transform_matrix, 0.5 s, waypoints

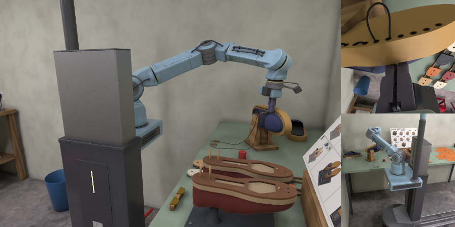R 183 -600 1003, 4 4 -100, -87 -49 -5, 2. Base. Camera -826 -557 1222, 90 36 -24, 37 -93 -2
matrix: 0.492 -0.870 0.036 0.183 -0.871 -0.490 0.043 -0.600 -0.019 -0.053 -0.998 1.003; gripper: 0.002
base: 0.000 0.000 0.000

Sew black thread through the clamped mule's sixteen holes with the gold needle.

matrix: 0.489 -0.872 -0.007 0.179 -0.866 -0.487 0.112 -0.592 -0.101 -0.049 -0.994 1.004; gripper: 0.000
